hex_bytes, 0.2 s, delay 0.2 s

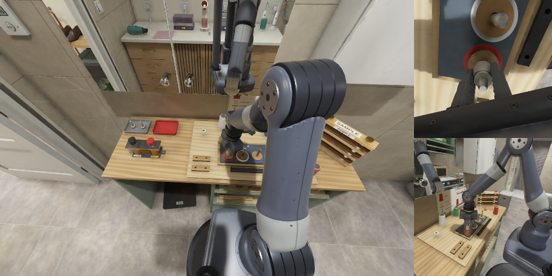R 110 649 406, -1 100 0, 45 0 -89, 25. Base. Camera 718, 0 80 60, 100 0 0

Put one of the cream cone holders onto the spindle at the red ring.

7FD80280F800800800D39800800800
